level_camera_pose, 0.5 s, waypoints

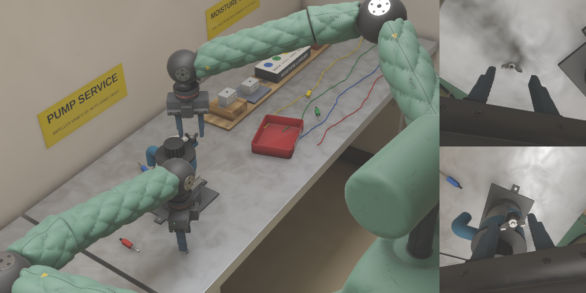R -142 997 1389, 0 100 0, 100 0 -3, 46. L -164 1145 1131, 0 100 1, 11 -1 99, 54. Camera 1199, -4 60 80, 100 6 0
R464749597500600500600500497046 L459786533500600501511499599054

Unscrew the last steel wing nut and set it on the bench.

R465749597500600500600500496046
